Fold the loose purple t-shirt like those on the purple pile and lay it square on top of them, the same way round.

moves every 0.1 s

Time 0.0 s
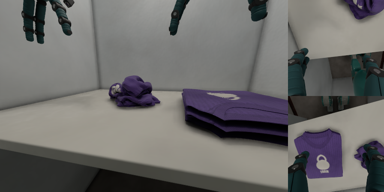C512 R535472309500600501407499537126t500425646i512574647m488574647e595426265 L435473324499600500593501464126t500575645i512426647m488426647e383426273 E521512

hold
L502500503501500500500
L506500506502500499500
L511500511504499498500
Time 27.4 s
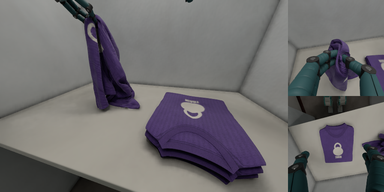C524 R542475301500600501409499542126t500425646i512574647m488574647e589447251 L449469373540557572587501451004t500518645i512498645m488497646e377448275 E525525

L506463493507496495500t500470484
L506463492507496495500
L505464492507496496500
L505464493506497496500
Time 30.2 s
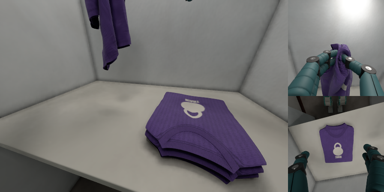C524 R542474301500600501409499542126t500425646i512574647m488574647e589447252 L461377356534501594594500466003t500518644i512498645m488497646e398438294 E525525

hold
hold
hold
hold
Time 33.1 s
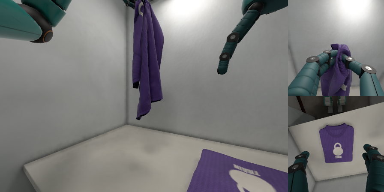C500 R557484288500600501424499565126t500425646i512574647m488574647e590457228 L495387363558501581581500442003t500518644i512498645m488497646e417448320 E540500

R502500498 L503500499 B500501502
R504500496500501500500 L505500498500501499500 B501502504
R504500494 L507499497 B502503506
R506500492500502500500 L510500496500502500500 B502504508
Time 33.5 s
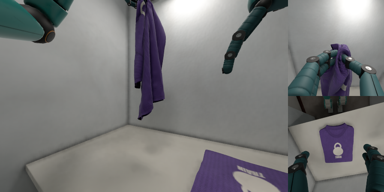C500 R558484287500600501425499566126t500425646i512574647m488574647e591457226 L497387362559500581581499441003t500518644i512498645m488497646e419448321 E540500

R508500490500502500500 L513500495500502500500 B502504511
R508500488500503500500 L515500493500502500500 B503505513
R510500486500503500500 L518499491500503500500 B503506514
R511500485500503500500 L520500492500503500500 B504507515
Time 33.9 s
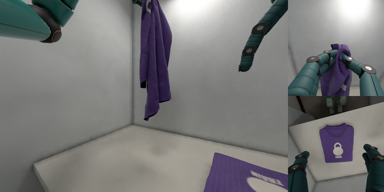C501 R564484283500600501428499569126t500425646i512574647m488574647e597458223 L506387361562501578578500438003t500518644i512498645m488497646e425447324 E540500

R512500483500503500500 L521500491500503499500 B504507517
R513500481500504500500 L522500489500504499500 B504508519
R513500479499504500500 L524500487500504500500 B504509521
R513499478499504500500 L525500486500505500500 B505509522
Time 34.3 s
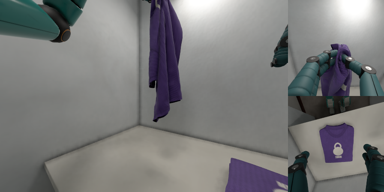C500 R566489276500600501431499572126t500425646i512574647m488574647e599464217 L511392356566500575575500434003t500518644i512498645m488497646e428451325 E540500

R513500477500504500500 L526500486500505500500 B505509522
R514501476500505500500 L527500486500504500500 B506509522
R514500475500505500500 L527499483500504500500 B506510523
R513500475499505500500e510499474 L527499483500505499500 B505510524
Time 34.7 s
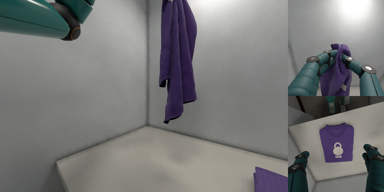C500 R575487263500600501436499577126t500425646i512574647m488574647e607463205 L526390348571500571571500429003t500518644i512498645m488497646e439447324 E540500

R512500475499505500500 L526500483500505499500 B505510524
R511499474500504500500 L525500482500505500500 B505510524
R512500474500504500500 L526500482500505500500 B505510524
R512501475500505500500 L526500482500505500500 B505510523
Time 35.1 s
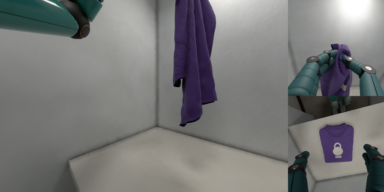C500 R581485252501600501442499581126t500425646i512574647m488574647e612461193 L538388340576500565565500424003t500518644i512498645m488497646e448443323 E540500

R511500476500505500500 L523500482500504500500 B505509522
R509500477499504500500 L522500482500504499500 B505509521
R508500477499504500500 L521499482500504499500 B505508520
R508500479500504500500 L519500484500504500500 B505508519
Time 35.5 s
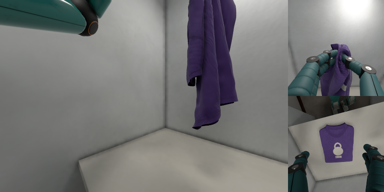C500 R581484239501600501448500585126t500425646i512574647m488574647e610460179 L544387330580500560560500420003t500518644i512498645m488497646e451441319 E540500

R507500481500503501500 L518500485500504500500 B504507517
R506500482500503501500 L516499486500503500500 B504507516
R505500484500503500500 L513499487500502500500 B503506514
R504500486 L511499489500502499500 B503505512
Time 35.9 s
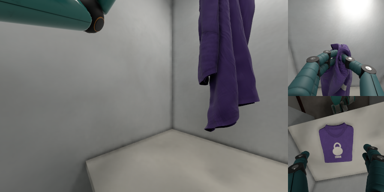C500 R583484233500600501452499588126t500425646i512574647m488574647e610459171 L551387325583500556556500417003t500518644i512498645m488497646e456439319 E540500

R503500488499502500500 L510500491499502499500 B502504510
R503499491 L508500492500502500500 B502504509
R502500493500501500500 L506500494 B501503507
R501500496 L503500497500501500500
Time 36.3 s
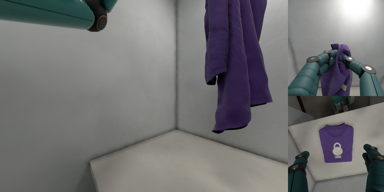C501 R586487230501600501454499589126t500425646i512574647m488574647e611462168 L556390323584500554554500416003t500518644i512498645m488497646e461442320 E540500

B501501501
R501500498 L501499498
hold
hold
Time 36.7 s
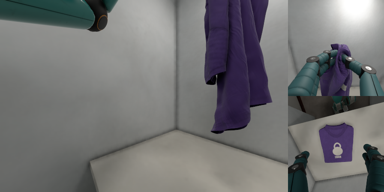C500 R590487231500600501453499588126t500425646i512574647m488574647e615462169 L559390324584501554554500416003t500518644i512498645m488497646e464442320 E540500

hold
hold
hold
hold
hold
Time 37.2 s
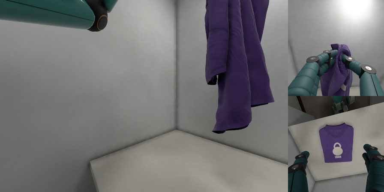C501 R586487230500600501454499589126t500425646i512574647m488574647e610462167 L557390323585500553553500415003t500518644i512498645m488497646e461442320 E540500

L500500500 E496500
E478500
E449500
E419500
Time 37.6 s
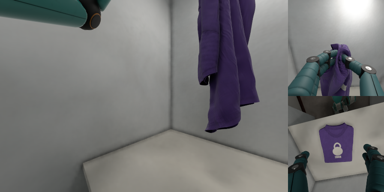C500 R589487235500600501449499586126t500425646i512574647m488574647e617462174 L554390326581500558558500419003t500518644i512498645m488497646e459442318 E535500

E402500
E406500
E431500
hold
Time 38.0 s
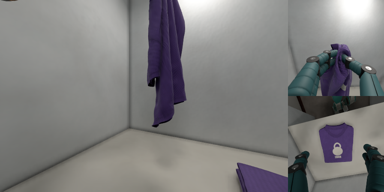C500 R577484263500600501421499561126t500425646i512574647m488574647e626460217 L510387335553500585585500447003t500518644i512498645m488497646e425439291 E513500

hold
hold
hold
hold
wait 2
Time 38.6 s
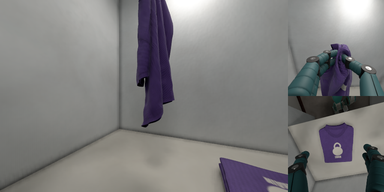C500 R573485273500600501416499554126t500425646i512574647m488574647e626460232 L500388338546500589589500454003t500518644i512498645m488497646e419440288 E510500

R500500500500501501500
R497500502501504503500
R494498506503509507500
R490496510505516511500
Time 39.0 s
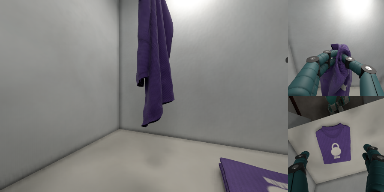C500 R571484275493600504422492561126t500425646i512574647m488574647e626460231 L500388338546500589589500454003t500518644i512498645m488497646e419440288 E510500

R487493515506522516500
R485488519507527520500
R485482523507531525500
R486475526506534529500e507505484
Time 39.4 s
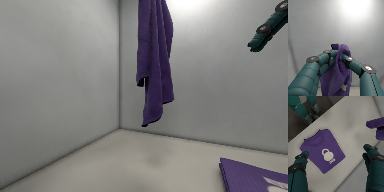C500 R564477284467591523461465585126t500425646i512574647m488574647e628461225 L500388338546500589589500454003t500518644i512498645m488497646e419440288 E510500

R490468529505535532500
R493461530503536535500
R498455529502535537500
R504451526502531538500
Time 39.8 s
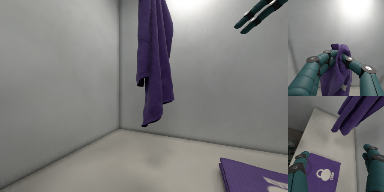C500 R562459298444565551530459586126t500425646i512574647m488574647e631461218 L500388338546500589589500454003t500518644i512498645m488497646e419440288 E510500

R509449523502528538500e504500481
R512449520502524536500e503500484
R513453515502519533500e502499486
R513459510501514529500
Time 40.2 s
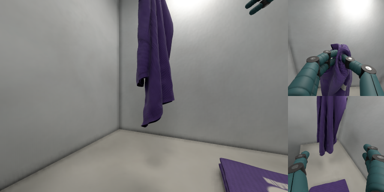C500 R567437306439533572571484568126t500425646i512574647m488574647e632461211 L500388338546500589589500454003t500518644i512498645m488497646e419440288 E510500

R513467507501511524500
R510475505502508517500
R506484502501504510500
hold
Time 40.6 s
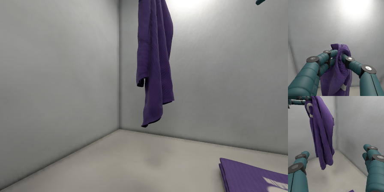C500 R571427308440518578579500561126t500425646i512574647m488574647e632460208 L500388338546500589589500454003t500518644i512498645m488497646e419440288 E510500

R500499500501500501500
hold
R500500500500500500500
hold
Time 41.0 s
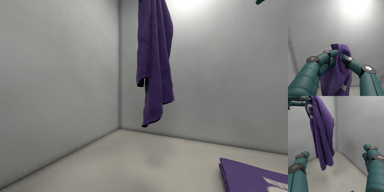C500 R571427308440517578579500561126t500425646i512574647m488574647e632461207 L500388338546500589589500454003t500518644i512498645m488497646e419440288 E510500

hold
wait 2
R498504501500501500500t500501500i500499500m500499500 L500499503
R495509503499502500500t500502500 L500498506
R491514505498503499500t500507503i500494502m500494502 L501497511
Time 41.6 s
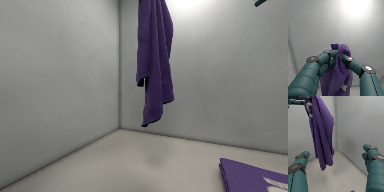C500 R570429308441518579580500560126t500426646i512573647m488573647e632460207 L500387340546501589589500454003t500518644i512498645m488497646e420440288 E510500

R487518507499503499500t500503500i500497500m500497500 L501496514
R484523508498504499500t500506502i500495502m500495502 L501496517
R483525508498505499500t500515503i500489503m500489503 L501496518
R482526508498505498500t500501499i500498499m500498499 L501495518
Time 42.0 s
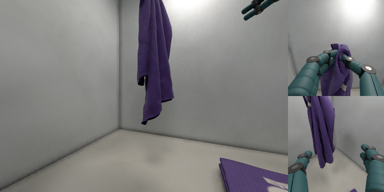C500 R564439312446521582584501555115t500434648i512567649m488567649e632460209 L501386347546501589589500454003t500518644i512498645m488497646e422440288 E510500

R482526508497505498500t500504500i500497500m500497500 L501495517
R482526508497505499500t500493497i500505497m500505497 L501496516
R482526508498505499500t500499498i500500498m500500498 L501497515
R482526508498505499500t500501498 L501497514
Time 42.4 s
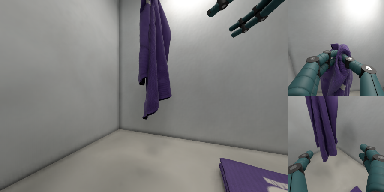C500 R556450316453525585587501548114t500434647i512565647m488565647e631462216 L501384354546501589589500454003t500518644i512498645m488497646e426439289 E510500

R482525508498505499500t500505499i500497499m500497499 L501497512
R482525508498505498500i500496500m500496500 L500497509
R482525508497505498500t500507501i500494501m500494501 L500498507
R482525507497505499500t500518502i500485502m500485502 L500499505
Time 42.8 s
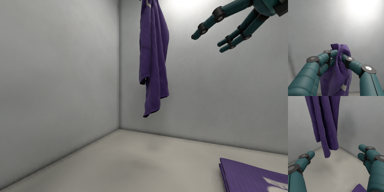C500 R548461319460529587591500542104t500440646i512561647m488561647e629467227 L502383358546501589589500454003t500518644i512498645m488497646e428438289 E510500

R481525507498505499500t500501500i500495500m500495500 L501499503
R481525507498504499500t500497499
R481525506499503499500t500494498i500502499m500502499
R481525505499503499500t500500499
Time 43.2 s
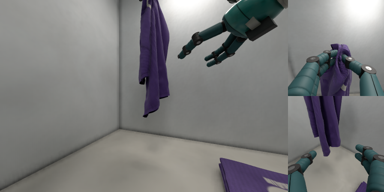C500 R540472322466532588593500536095t500443646i512555647m488555647e624474239 L502382359546500589589500454003t500518644i512498645m488497646e429438289 E510500

R480525504499503500500t500507500i500494500m500494500e485514525
R479524504499504500500t500503500i500498500m500498500
R478524503499503499500t500510500i500494500m500494500e480523526
R478523502499503499500t500500499i500500499m500500499e476533525
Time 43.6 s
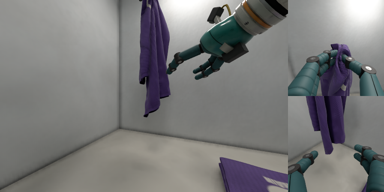C500 R531483324470534589595500531086t500448646i512551647m488551647e617481250 L502382359546500589589500454003t500518644i512498645m488497646e429438289 E510500

R478524501498503500500t500505500i500494500m500494500e473541524
R478525501498503500500t500498500i500501500m500501500e470544522
R478524501499503500500t500500501i500499500m500499500e467544518
R477523501500504500500t500499500e465543514
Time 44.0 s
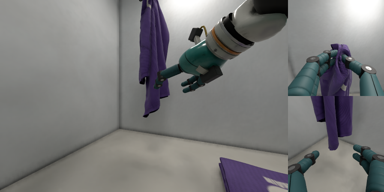C500 R521494325475536590596501527082t500450646i512549647m488549647e604500259 L502382359546500589589500454003t500518644i512498645m488497646e429438289 E510500

R477523500499504499500e467534511
R479521499499503499500t500505500i500496500m500496500e473523508
R482518499499502500500t500501500i500499500m500499500e477519505
R486514499499502500500t500505500i500496500m500496500e482515503
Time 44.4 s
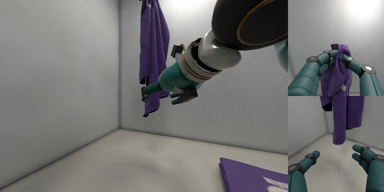C500 R512503325479538590597500523078t500452646i512547647m488547647e592512263 L502382359546500589589500454003t500518644i512498645m488497646e429438289 E510500

R490509499t500499500i500501500m500501500
R495505500i500501500m500501500
hold
R500500500
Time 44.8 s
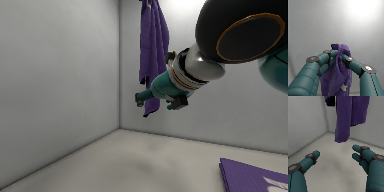C500 R509506325480538590598500521079t500452646i512547647m488547647e589514263 L502382359546500589589500454003t500518644i512498645m488497646e429438289 E510500

hold
hold
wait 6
R500501503
R499503507i500499500m500499500
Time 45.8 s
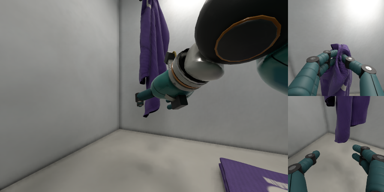C500 R509506326480538590598500522079t500451646i512547647m488547647e589514263 L502382359546500589589500454003t500518644i512498645m488497646e429438289 E510500

R498505512
R497506515t500501500
R496507518
R495508521t500500499e495499503
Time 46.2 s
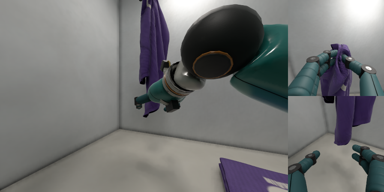C500 R508509333480538590598500522078t500452646i512547647m488547647e587515264 L502382359546500589589500454003t500518644i512498645m488497646e429438289 E510500

R495509522t500504500i500496500m500496500e495499503
R496509522t500501500i500499500m500499500e494500503
R496509521t500505500i500496500m500496500e494501503
R496509521t500499500i500499500m500499500e493500503
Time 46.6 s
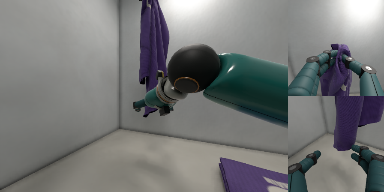C500 R506513342480538590598500521072t500455646i512544647m488544647e585515265 L502382359546500589589500454003t500518644i512498645m488497646e429438289 E510500

R495508522t500499500i500501500m500501500e492500503
R496508522t500499500i500501500m500501500e491499503
R496509521e491500504
R496508521i500499500m500499500e491499504
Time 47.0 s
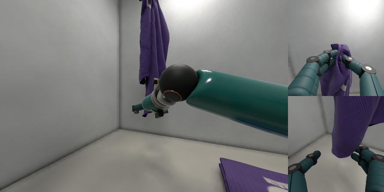C500 R504517352480538590598500522074t500454646i512545647m488545647e581515267 L502382359546500589589500454003t500518644i512498645m488497646e429438289 E510500

R496508520i500499500m500499500e491499504
R496506517i500499500m500499500e492499503
R497506512i500501500m500501500e494500502
R499503508i500501500m500501500e496500502
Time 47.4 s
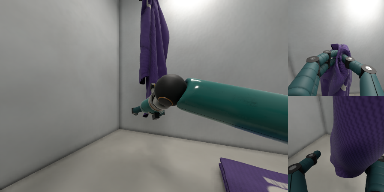C500 R503519359480538590598500522073t500454646i512544647m488544647e577514268 L502382359546500589589500454003t500518644i512498645m488497646e429438289 E510500

R499501504e498500501
R500501501
hold
hold
